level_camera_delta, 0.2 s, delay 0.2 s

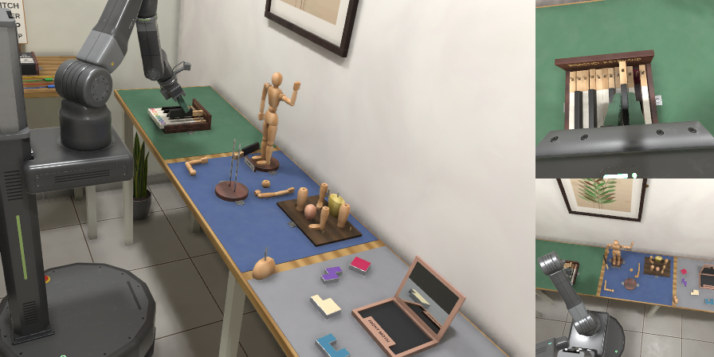R -221 725 1787, 47 84 26, 47 0 -88, 10. Base. Camera 799, 6 48 87, 99 -13 0

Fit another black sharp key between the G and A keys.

R499510499501500499491 B500500500
